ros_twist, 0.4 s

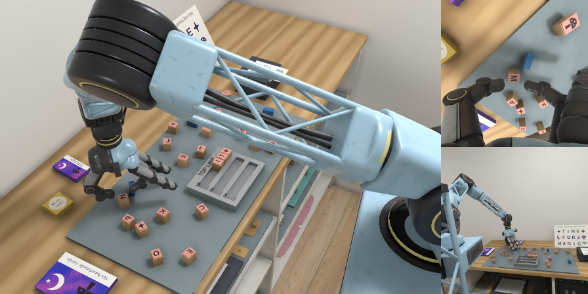R 727 -122 55, -4 -2 -100, -77 -63 4, 35, tips 0 -30 158, 30 122 159, 0 28 160, -30 123 159. Base. Camera 199 599 996, 26 -69 -67, -94 -35 0

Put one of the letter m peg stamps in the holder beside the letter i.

twist: {linear: {x: 0.000, y: 0.001, z: -0.029}, angular: {x: 0.00, y: 0.00, z: 0.02}}
gripper: {position: 0.029}
thumb: {thumb_x: 0.000, thumb_y: 0.010, thumb_z: 0.000}
index: {index_x: 0.000, index_y: 0.000, index_z: 0.000}
middle: {middle_x: 0.000, middle_y: -0.012, middle_z: 0.000}
ring: {ring_x: 0.000, ring_y: 0.000, ring_z: 0.000}
cmd_vel: {linear: {x: 0.000, y: 0.000}, angular: {z: 0.000}}
